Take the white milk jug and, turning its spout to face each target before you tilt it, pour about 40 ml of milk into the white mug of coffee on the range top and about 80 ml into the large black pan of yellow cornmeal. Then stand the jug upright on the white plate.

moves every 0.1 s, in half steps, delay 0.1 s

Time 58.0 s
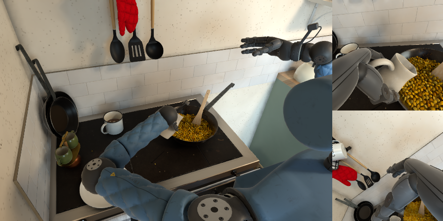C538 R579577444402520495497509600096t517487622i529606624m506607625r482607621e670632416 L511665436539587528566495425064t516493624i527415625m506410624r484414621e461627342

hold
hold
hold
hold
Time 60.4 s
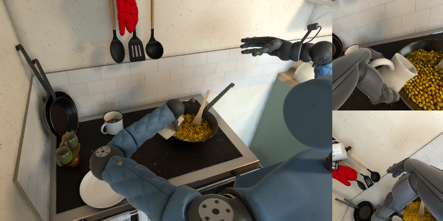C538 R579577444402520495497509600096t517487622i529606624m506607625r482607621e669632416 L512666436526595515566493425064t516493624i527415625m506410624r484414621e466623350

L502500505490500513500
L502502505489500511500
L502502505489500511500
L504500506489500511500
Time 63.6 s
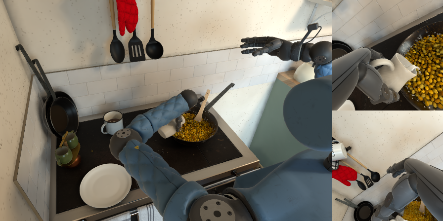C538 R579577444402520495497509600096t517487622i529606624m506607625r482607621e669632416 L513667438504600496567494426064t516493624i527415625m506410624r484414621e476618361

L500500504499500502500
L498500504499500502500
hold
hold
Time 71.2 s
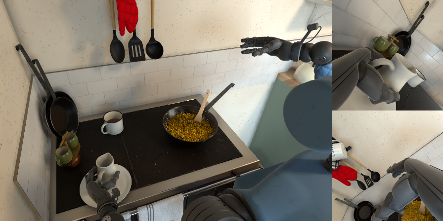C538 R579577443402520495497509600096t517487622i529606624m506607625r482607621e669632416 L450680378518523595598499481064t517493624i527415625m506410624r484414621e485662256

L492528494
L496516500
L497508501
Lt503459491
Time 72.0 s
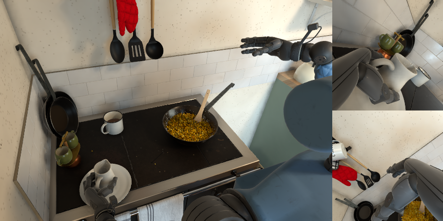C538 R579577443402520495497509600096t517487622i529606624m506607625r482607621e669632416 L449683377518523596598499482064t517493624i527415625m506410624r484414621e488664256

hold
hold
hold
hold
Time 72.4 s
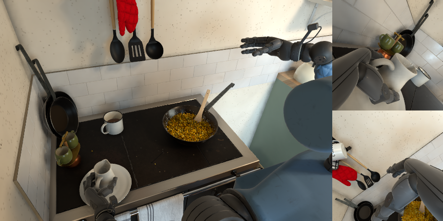C538 R579577443402520495497509600096t517487622i529606624m506607625r482607621e669632416 L448683377518523596598499482064t517493624i527415625m506410624r484414621e488664256

hold
hold
hold
hold
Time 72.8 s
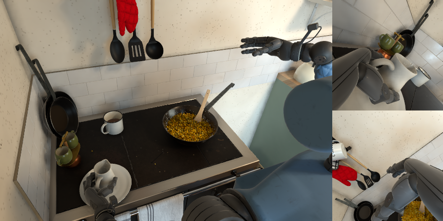C538 R579577443402520495497509600096t517487622i529606624m506607625r482607621e669632416 L448683377518523596598499482064t517493624i527415625m506410624r484414621e488664256

hold
hold
hold
hold
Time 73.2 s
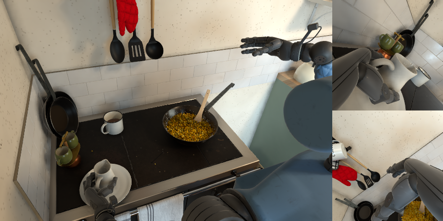C538 R579577443402520495497509600096t517487622i529606624m506607625r482607621e669632416 L448683377518523596598499482064t517493624i527415625m506410624r484414621e488664256

Lt502459491
hold
hold
hold
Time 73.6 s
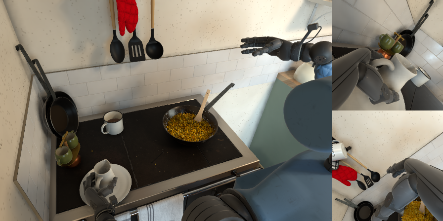C538 R579577443402520495497509600096t517487622i529606624m506607625r482607621e669632416 L449683377518523596598499482064t516493624i527415625m506410624r484414621e488664256

hold
hold
hold
hold
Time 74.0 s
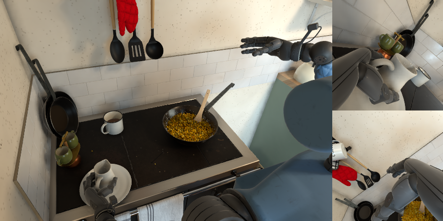C538 R579577443402520495497509600096t517487622i529606624m506607625r482607621e669632416 L448683377518523596598499482064t516493624i527415625m506410624r484414621e488664256

hold
hold
hold
hold
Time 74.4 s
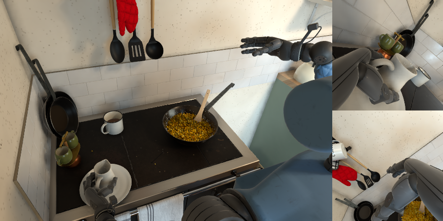C538 R579577443402520495497509600096t517487622i529606624m506607625r482607621e669632416 L448683377518523596598499482064t516493624i527415625m506410624r484414621e488664256

L499500502
hold
L499502502500500500500
hold
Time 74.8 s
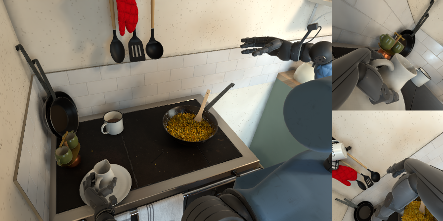C538 R579577443402520495497509600096t517487622i529606624m506607625r482607621e669632416 L448683377518523596598499482063t516493623i527415625m506410624r484414621e488664256

L499500502
hold
hold
hold
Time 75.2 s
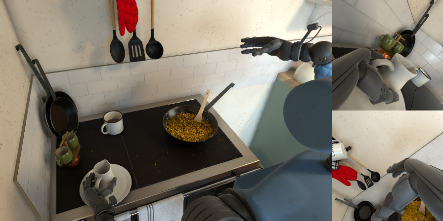C538 R579577443402520495497509600096t517487622i529606624m506607625r482607621e669632416 L448683377518523596598499482063t515493623i527415625m506410624r484414621e488664256

hold
L501502503t502476498i499512500m500509500r500503500
Lt500498500i500501500m500501500r500501500
Lt500501500i500499500m500499500r500499500
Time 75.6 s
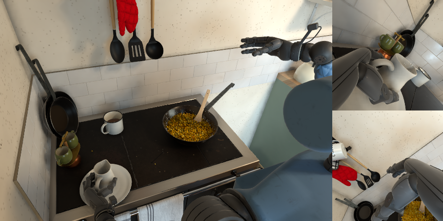C538 R579577443402520495497509600096t517487622i529606624m506607625r482607621e669632416 L448683377518523596598499482065t515494624i527414625m506410625r484413621e488664256

Lt500501500i500499500m500498500r500498500
Lt500501500i500498500m500498500r500497500
Lt500501500i500497500m500497500r500497500
Lt501509499i501492500m500493500r499492500
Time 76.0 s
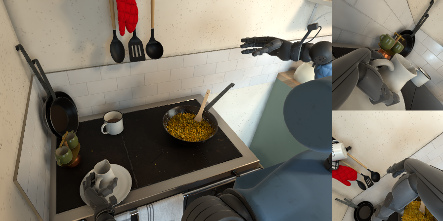C538 R579577443402520495497509600096t517487622i529606623m506607625r482607621e669632416 L448683377518523596598499482070t515496623i527412625m506407625r484411621e488664256

Lt501512500i501488500m500488500r499489500
Lt501509500i501491500m500491500
Lt501503500i500496500m500496500r500496499
L498500499t501503500i500496500m500497500r500496500
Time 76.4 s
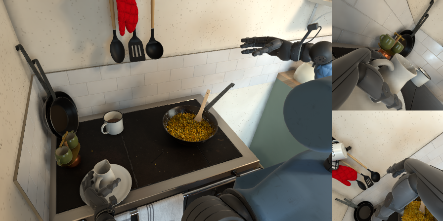C538 R579577443402520495497509600096t517487622i529606624m506607625r482607621e669632416 L448683377518523596598499482091t516506623i528401625m506397625r483400621e488664256

L498498495t501507498i501494499m500496500r499493500
L497490486498500499500i501494499r499494500
L496480474496500500500t500504499r500496500
L492468466488500502500
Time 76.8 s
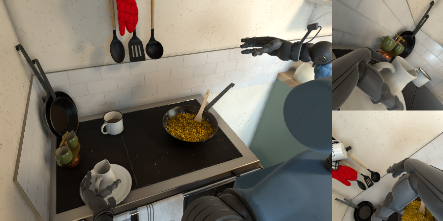C538 R579577443402520495497509600096t517487622i529606624m506607625r482607621e669632416 L448681373518525595598499482096t517513622i529395624m506393625r482394621e486660252

L490456461481500505500
L491448464474500506500
L493446469469500507500e452382465
L496444474467502506500e470398474
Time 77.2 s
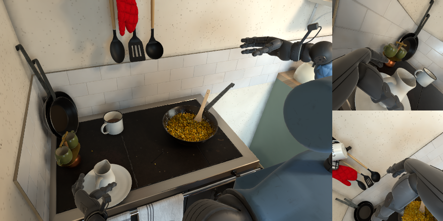C538 R579577443402520495497509600096t517487622i529606624m506607625r482607621e669632416 L446672365517540590598499482096t517513622i529394624m506393625r482393621e477643245

L496444479470502505500e486420477
L497448486476500505500e496448483
L497454492481500505500e503474488
L499464497488500504500e506488490
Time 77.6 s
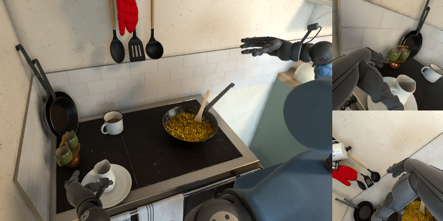C538 R579577443402520495497509600096t517487622i529606624m506607625r482607621e669632416 L445659360515560579598499482096t517513622i529394623m506393625r482393621e471624242

L500484500e510500491
L499498502498500499500e509504493
Le508500490
hold
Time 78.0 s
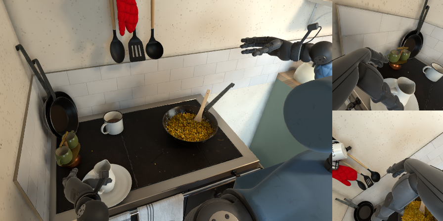C538 R579577443402520495497509600096t517487622i529606624m506607625r482607621e669632416 L445657359515562577598499482096t517513622i529394623m506393625r482393621e471624242

hold
L501502503
hold
L503500503
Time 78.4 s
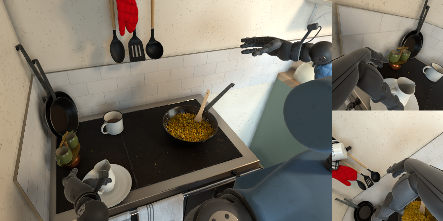C538 R579577443402520495497509600096t517487622i529606624m506607625r482607621e669632416 L445657359515562577598499482096t517513622i529394623m506393625r482393621e471624242

hold
hold
hold
hold
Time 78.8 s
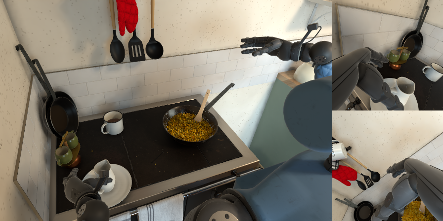C538 R579577443402520495497509600096t517487622i529606624m506607625r482607621e669632416 L445656359515562577598499482096t517513622i529394623m506393625r482393621e471624242

hold
hold
hold
hold
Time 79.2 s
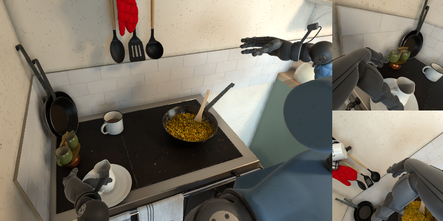C538 R579577443402520495497509600096t517487622i529606624m506607625r482607621e669632416 L445656359515562577598499482096t517513622i529394623m506393625r482393621e471624242

hold
hold
hold
hold
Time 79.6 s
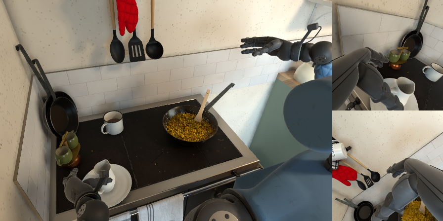C538 R579577443402520495497509600096t517487622i529606624m506607625r482607621e669632416 L445656359515562577598499482096t517513622i529394623m506393625r482393621e471624242

hold
hold
hold
hold
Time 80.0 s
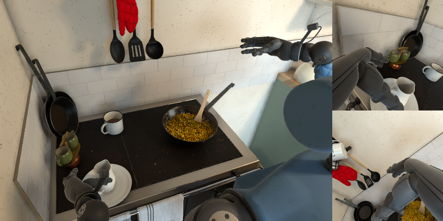C538 R579577443402520495497509600096t517487622i529606624m506607625r482607621e669632416 L445656359515562577598499482096t517513622i529394623m506393625r482393621e471624242

hold
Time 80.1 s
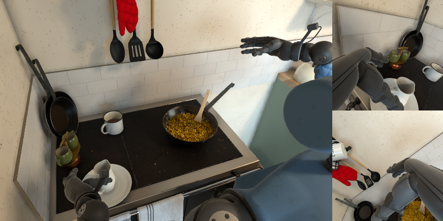C538 R579577443402520495497509600096t517487622i529606624m506607625r482607621e669632416 L445656359515562577598499482096t517513622i529394623m506393625r482393621e471624242

hold
hold
hold
hold
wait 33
done
